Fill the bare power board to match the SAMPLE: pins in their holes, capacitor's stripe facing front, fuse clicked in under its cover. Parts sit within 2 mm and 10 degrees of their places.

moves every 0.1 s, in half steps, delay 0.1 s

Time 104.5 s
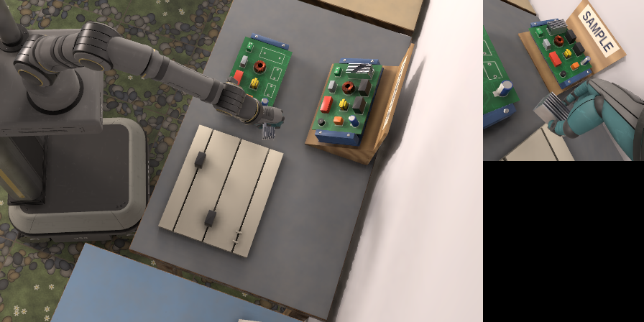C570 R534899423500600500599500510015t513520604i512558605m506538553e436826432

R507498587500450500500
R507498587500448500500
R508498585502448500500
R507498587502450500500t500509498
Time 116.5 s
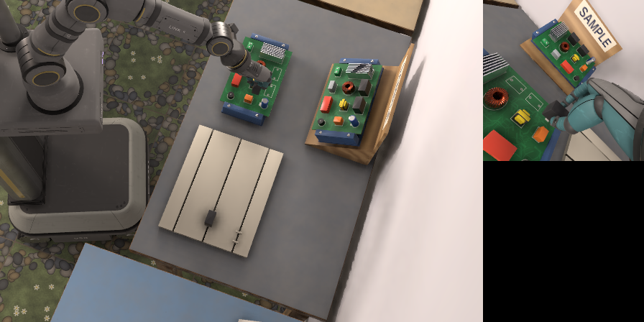C570 R530899453500600500594500467007t513526605i513554605m505537553e432821461

R572530588
R553546564
R533552539
R517546519
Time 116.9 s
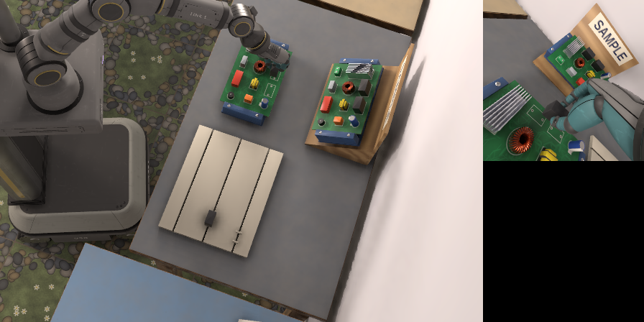C570 R540905465500600500594500466007t513526605i513554605m505537553e441831467

R507532509
R502518500
hold
R498502498
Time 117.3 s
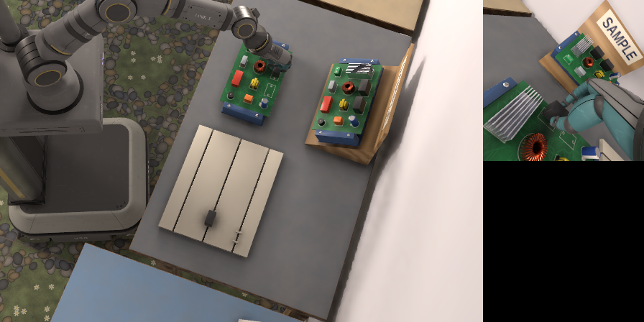C570 R541909467500600500594500467007t513526605i513554605m505537553e442833468

hold
hold
R498500498502502500500
R496500498504506498500
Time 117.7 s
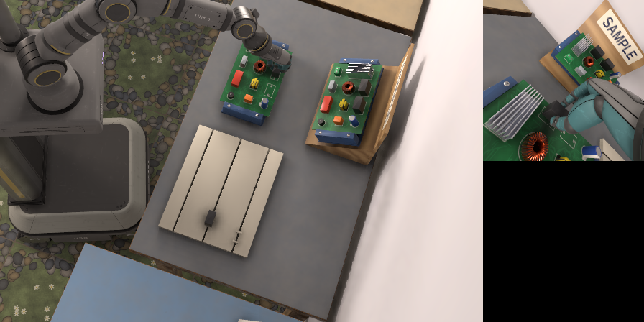C570 R541910467500600500594500467007t513526605i513554605m505537553e442833468

hold
R498500500
R498504500
R500508500
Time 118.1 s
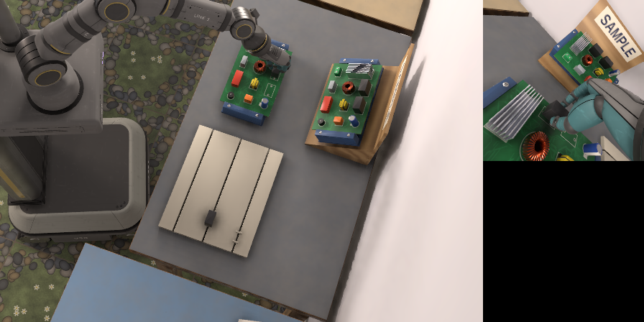C570 R540910467501600502593500464007t513526605i513554605m505537553e442833468

R500512498
R500514498
hold
hold
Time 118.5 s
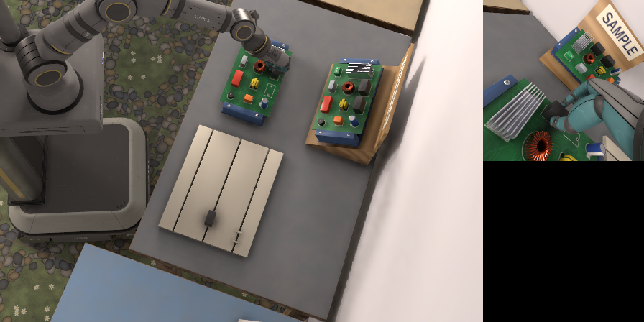C570 R540912466501600502593500464007t513526605i513554605m505537553e442834468

hold
Rt501507498i501494498
R500498500t500502499i500498499
Rt500499500i500501500
Rt500499500i500501500
Rt500498500i500502500
R500498498t500497500i500502500
R500494498t500494500i500505500m500500501
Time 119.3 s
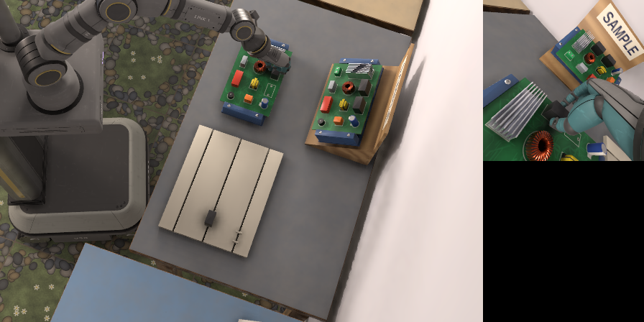C570 R540912467501600502593500464011t512524604i513557605m505537553e442834468

R500490498i500503500m500499505
R500482498m500499506
R498474496m500499506
R491464481m500500505
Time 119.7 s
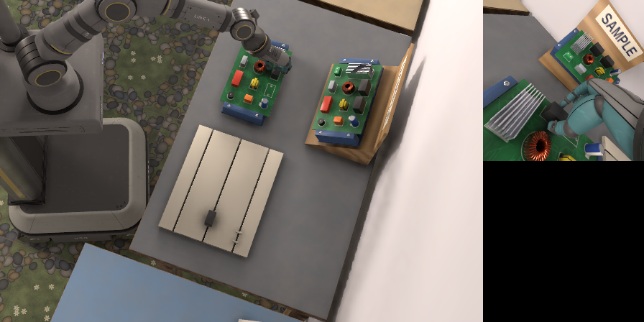C570 R540910467501600502593500464017t512519604i513560605m505536559e442833468

R483460459
R470466425
R458476397
R447488378
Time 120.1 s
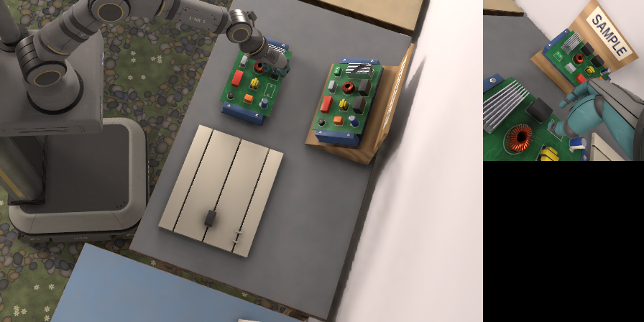C570 R537904457501600502593499464017t512519604i513560605m505536562e438827463

R444494369
R442498365
R442498363498500502500
R442498363498498502500
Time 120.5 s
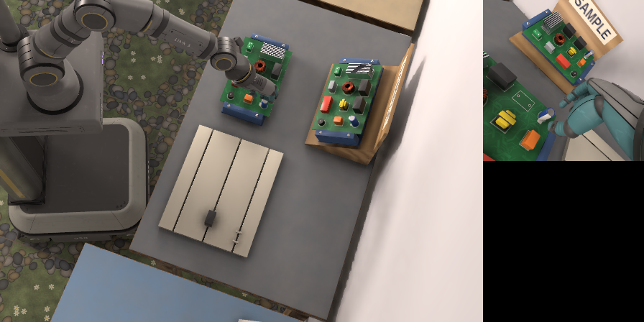C570 R528904436501600502593499464017t512519604i513560605m505536562e433821453

R442498365
R442500365
R442500363
R444500363
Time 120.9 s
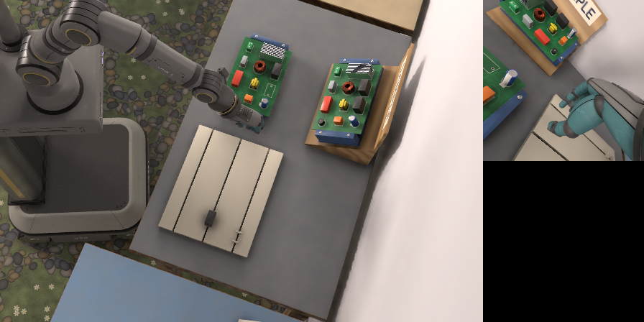C570 R519904415501600501594500465017t512519604i513560605m505536562e428818441

R444500363
R442500363498498502500
R442500363
R442502363
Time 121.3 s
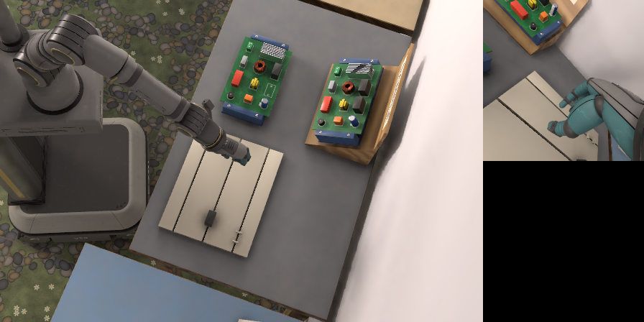C570 R510904393500600500594500466017t512519604i513560605m505536562e423818429

R444506367
R445514374
R450522386
R461534407
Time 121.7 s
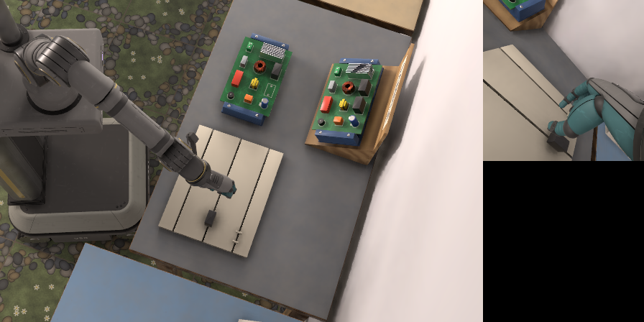C570 R501905373500600500594500466017t512519604i513560605m505536562e419821418

R471542432
R483542461
R492536479
hold
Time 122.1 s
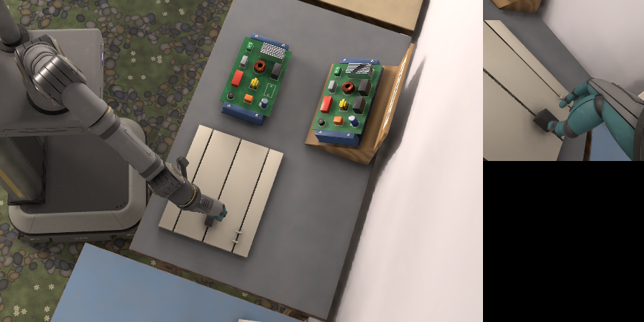C570 R497912364500600501594500466017t512519604i513560605m505536562e418825411

R500512498
hold
hold
hold
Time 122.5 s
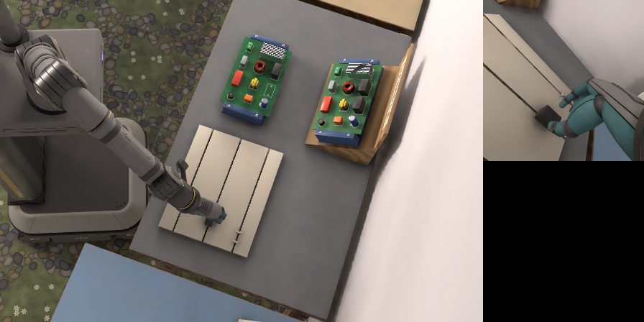C570 R497913364500600500594500466017t512519604i513560605m505536562e418826410

R500512502
R500524502
R500534502
R500532502
R500522502
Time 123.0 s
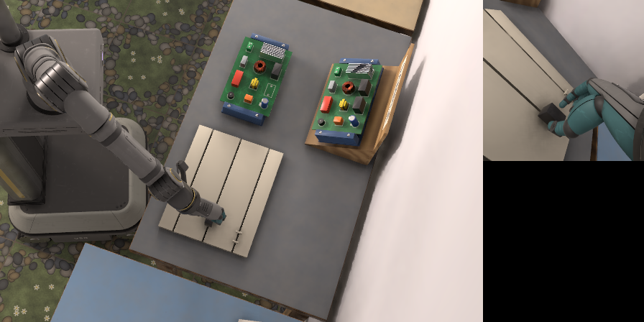C570 R497918364500600500594500466017t512519604i513560605m505536562e418828409

hold
hold
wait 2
Rt501505500i500496500
hold
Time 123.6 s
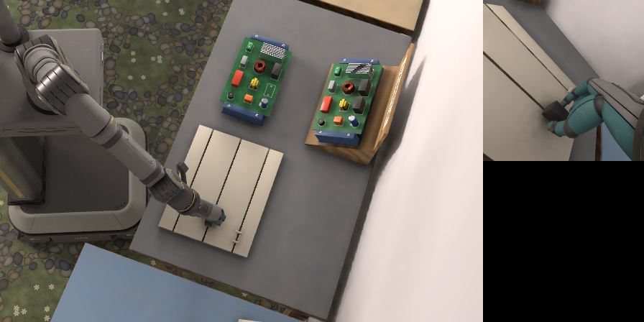C570 R497919364500600500594500466017t512519604i513560605m505536562e419828408

Rt500505500i500496500
Rt500504500i500495500
Rt500504500
Rt500504500i500495500
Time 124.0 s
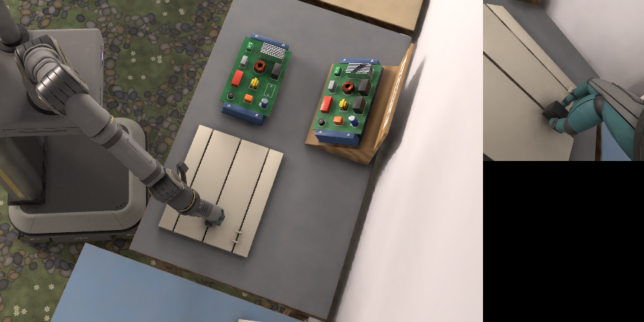C570 R497919364500600500594500466009t513524605i513555605m505536562e419828408

Rt500503499i500497499
Rt500507498i501493498m500500498
Rt501509497i502491497m500500497
hold
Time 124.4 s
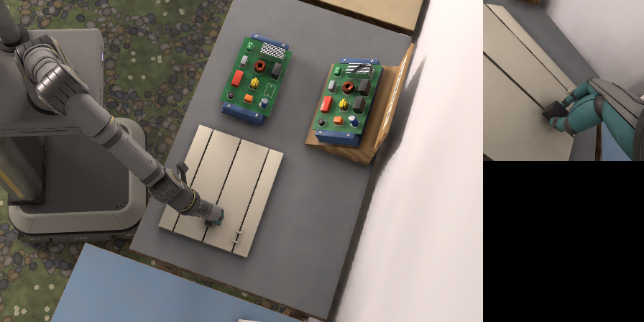C570 R497919364500600500594500466007t513526604i513554605m505536560e419828408

R502494500t501510497i501490497m500500497
R502484500
R502466500m500500497
R502444504
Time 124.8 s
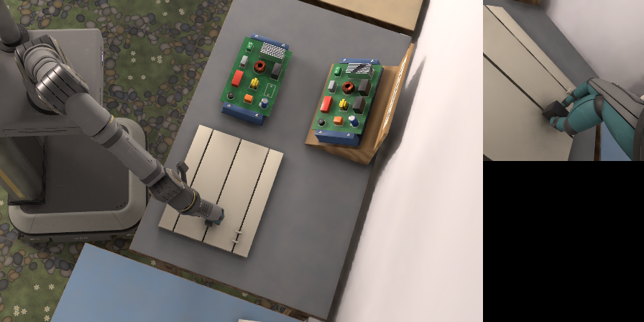C570 R497917364500600500594500466007t513526604i513553605m506537557e418828409

R509424519
R519412544m500500498
R533418573
R545434600
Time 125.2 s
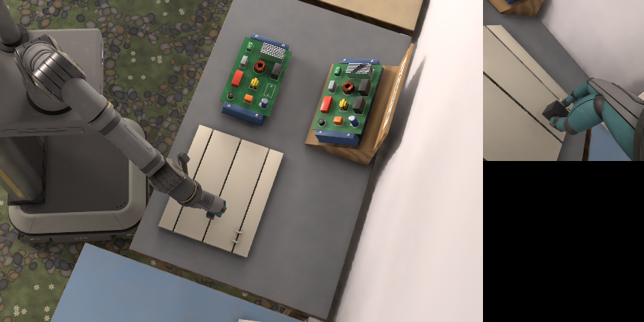C570 R499905369500600500594500466007t513526604i513553605m506537555e418821416

R551456616m500501498
R557474627
R556488629
R558496631
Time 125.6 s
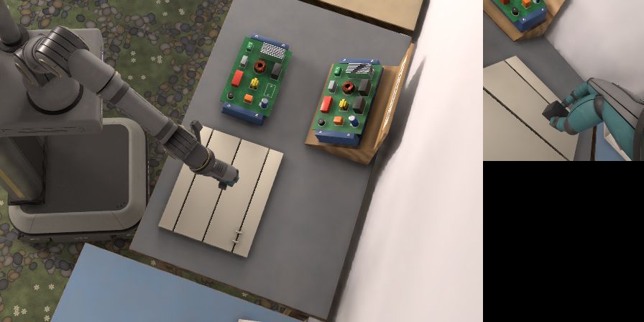C570 R507899388500600500594500466007t513526604i513553605m506538553e420817428

R558498631
R558500631500498500500
R558498631
R558498631
